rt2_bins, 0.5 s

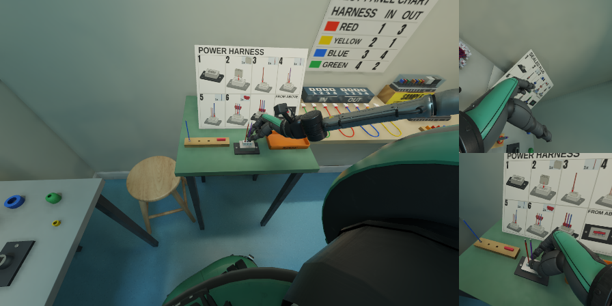R 447 -332 68, 26 54 -80, 91 -42 1, 0, tips 15 38 124, 16 53 126, 7 44 72, -10 41 64, -22 40 57. L 218 549 264, 90 -42 13, -44 -87 20, 96, tips 15 12 123, 21 -106 124, 4 -106 125, -13 -107 122, -28 -104 102. Base. Head -29 45. Camera 119 -39 501, 53 -34 -78, -48 -87 6

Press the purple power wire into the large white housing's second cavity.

0 128 128 130 128 128 128 255 128 128 128 128 128 128 128 128 128 128 128 128 128 128 128 128 128 128 128 128 128 0 128 128 128 128 128 128 128 128 128 128 128 128 128 128 128 128 128 128 128 128
